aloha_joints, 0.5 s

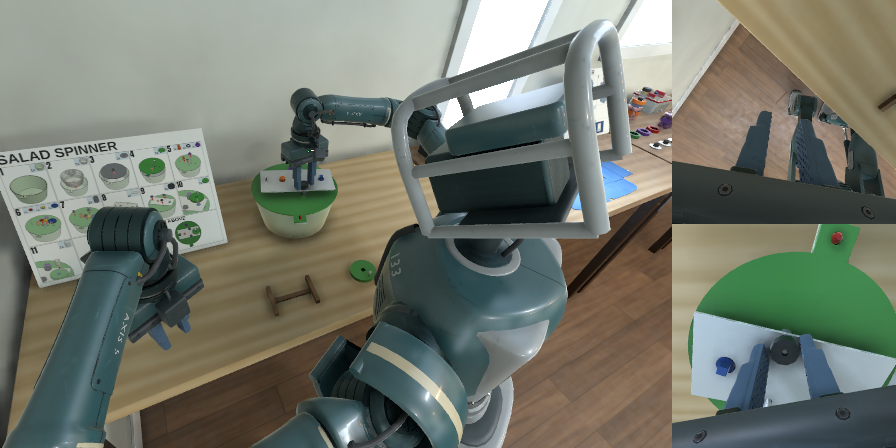R joints 101 41 -88 94 -81 98 -108, 482 -189 158, 0 0 -100, 31 95 0, 31. L joints 120 68 -97 119 -70 103 -128, 360 292 201, 0 1 -100, 0 -100 -1, 24. Torso joints 376. Base. Camera 39 401 695, 36 -64 -68, -83 -56 9
[2.099, 1.188, -1.701, 2.073, -1.222, 1.797, -2.230, 0.22, 1.763, 0.718, -1.537, 1.647, -1.411, 1.718, -1.880, 0.28, 0.376, 0.000, 0.000, 0.000]

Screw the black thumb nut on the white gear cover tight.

[2.099, 1.189, -1.701, 2.073, -1.222, 1.797, -2.230, 0.22, 1.740, 0.716, -1.506, 1.647, -1.427, 1.738, -2.857, 0.00, 0.376, 0.000, 0.000, 0.000]
